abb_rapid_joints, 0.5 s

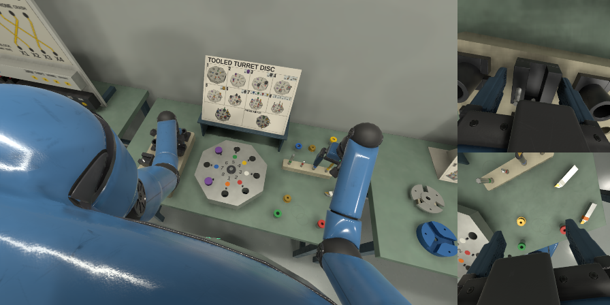R joints -10 24 95 0 -113 10, 574 -129 1076, 10 2 -99, 0 -100 -2, 94. L joints 39 24 58 0 -82 -114, 460 523 872, -1 0 -100, -97 -25 1, 80. Torso joints 831. Base. Head 28 58. Camera 91 33 1742, 46 25 -85, 48 -88 0
T_ROB_R: MoveAbsJ [-9.9,24.0,94.7,0.1,-112.7,9.9], vmax, fine, tool0;
T_ROB_R: g_MoveTo 94.0;
T_ROB_L: MoveAbsJ [39.0,23.9,57.7,0.0,-82.1,-114.4], vmax, fine, tool0;
T_ROB_L: g_MoveTo 80.2;
Set_torso [830.5];
Set_base [0.0,0.0,0.0];
Set_head [28.5,58.2];

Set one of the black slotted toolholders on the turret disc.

T_ROB_R: MoveAbsJ [-9.9,24.0,94.6,0.1,-112.6,9.9], vmax, fine, tool0;
T_ROB_L: MoveAbsJ [39.1,23.7,57.5,0.1,-81.1,-114.4], vmax, fine, tool0;
T_ROB_L: g_MoveTo 49.2;
Set_base [-0.1,-0.1,0.0];
